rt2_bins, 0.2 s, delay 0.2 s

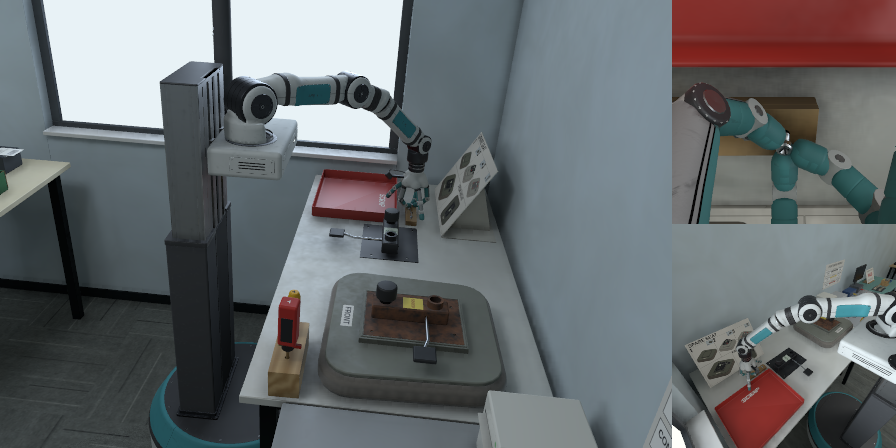R 573 466 23, 0 0 -100, 82 57 0, 8, tips 0 -13 132, 106 -34 135, 7 10 132, -6 9 132, -108 -36 133. Base. Camera 393 -1548 948, -4 89 -45, 100 8 5

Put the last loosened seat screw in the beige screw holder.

0 128 128 127 128 128 128 245 128 128 128 128 128 128 128 128 128 128 128 128 128 128 128 128 128 128
